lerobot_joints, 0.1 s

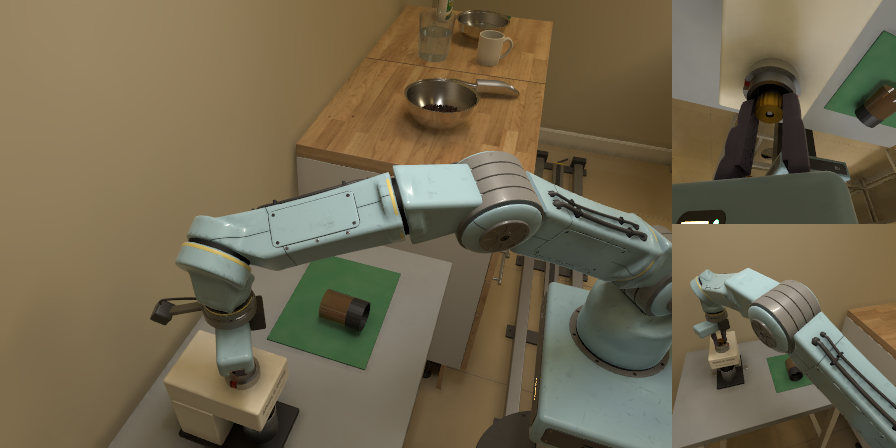R joints -39 53 -16 53 -13 90 147, 623 358 200, 0 1 -100, 53 -85 -1, 22. Torso joints 513. Base. Camera 340 717 813, 27 -71 -65, -94 -35 0
{"j1.pos": -38.9, "j2.pos": 53.0, "j3.pos": -15.9, "j4.pos": 53.2, "j5.pos": -12.8, "j6.pos": 89.7, "j7.pos": 146.8, "grip.pos": 31, "t1.pos": 512.8, "forward.pos": 0.0, "left.pos": 0.0, "turn_left.pos": 0.0}

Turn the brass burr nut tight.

{"j1.pos": -39.5, "j2.pos": 52.9, "j3.pos": -17.4, "j4.pos": 53.7, "j5.pos": -11.5, "j6.pos": 89.5, "j7.pos": 152.3, "grip.pos": 0, "t1.pos": 512.9, "forward.pos": 0.0, "left.pos": -0.1, "turn_left.pos": 0.0}
